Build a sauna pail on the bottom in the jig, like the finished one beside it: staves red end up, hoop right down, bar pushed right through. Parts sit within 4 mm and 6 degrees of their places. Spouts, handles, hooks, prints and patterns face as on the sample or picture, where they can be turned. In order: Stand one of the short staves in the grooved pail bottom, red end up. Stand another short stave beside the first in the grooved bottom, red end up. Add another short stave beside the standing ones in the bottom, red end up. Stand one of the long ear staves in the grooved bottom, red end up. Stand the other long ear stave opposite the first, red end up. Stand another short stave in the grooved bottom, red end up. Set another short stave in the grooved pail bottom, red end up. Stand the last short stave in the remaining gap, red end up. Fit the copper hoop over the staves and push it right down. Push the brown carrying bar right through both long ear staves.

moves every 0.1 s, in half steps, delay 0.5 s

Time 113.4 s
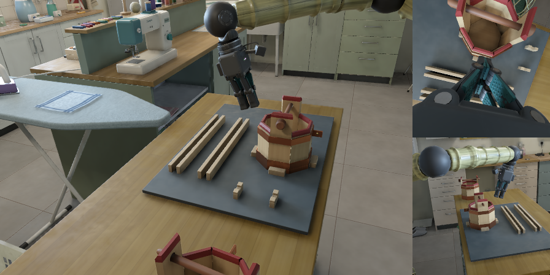C529 R524592460532594486459500409000e625526493

R500500500
R501500499
R504510496
R505522494
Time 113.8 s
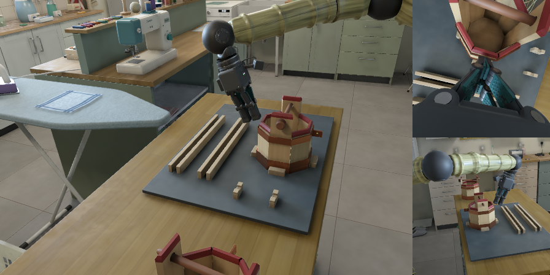C529 R526599459536592484460500408000e623530493

R507522498
R506514503
R506512505
R507512510
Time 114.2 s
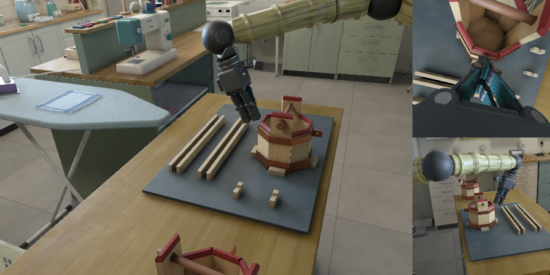C529 R526600459536592484459500409000e623530493

R507512510
hold
hold
hold
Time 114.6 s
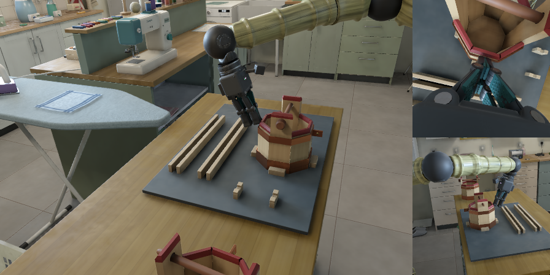C529 R527603459536592484459500409000e623531493

R507516504e509512508
R509518505
R509520508
R510520510
hold
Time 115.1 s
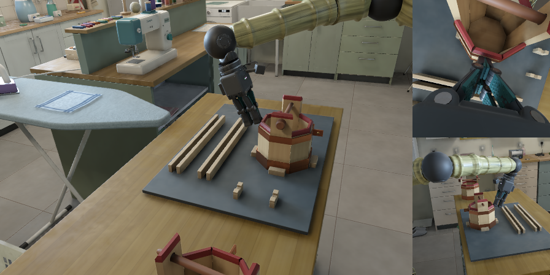C529 R527603460536592483459500409000e623531494

hold
hold
hold
R497500506
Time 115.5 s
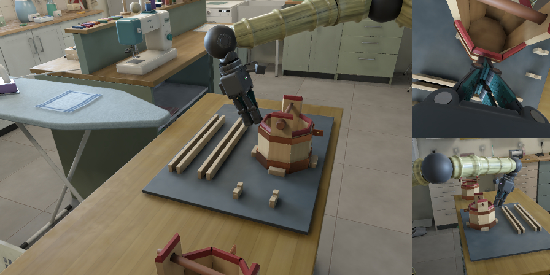C529 R528603460536592483459499409000e624532494

R489478509
R486450506
R489426500e497476492
R494408497e501466490
R499400499500500500540e504438481
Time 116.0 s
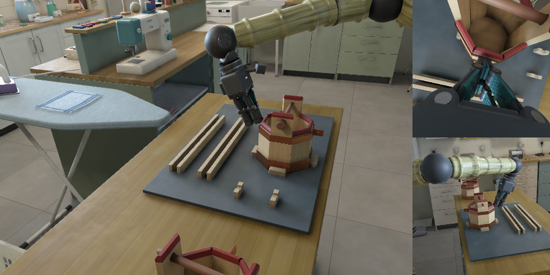C529 R528603461536592483459499409000e624532494

R500394497500500500540e505416472
R500396497500500500540e503416467
R500412497500500500526e503426467
R501434499e503442473
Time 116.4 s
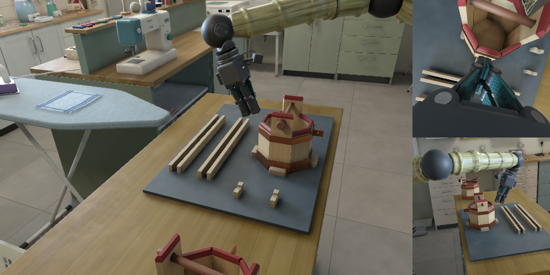C529 R526594462536592484459500409000e623528493

R500466500
R500490500
hold
R500500500
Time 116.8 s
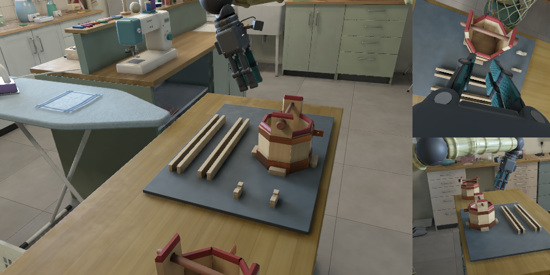C529 R525572462536592484459500409040e624513488

hold
hold
hold
hold
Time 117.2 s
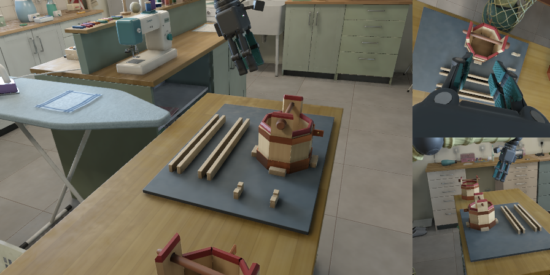C529 R526563462536592484459500409045e625506484

hold
hold
hold
hold
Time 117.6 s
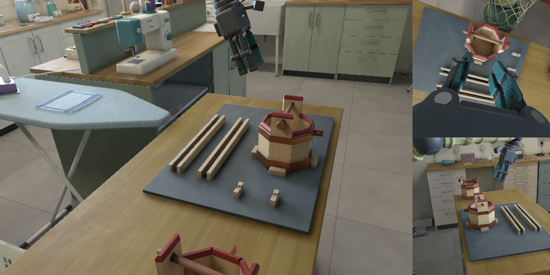C529 R526563462536592484459500409045e625506484

hold
hold
hold
hold
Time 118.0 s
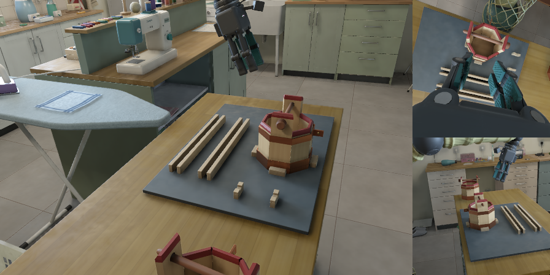C529 R526563462536592484459500409045e625506484

hold
hold
hold
hold
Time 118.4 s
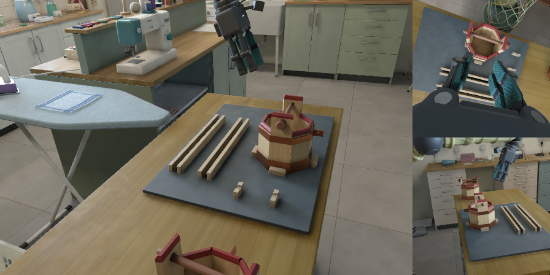C529 R525563462536592484459500409045e625506484

done
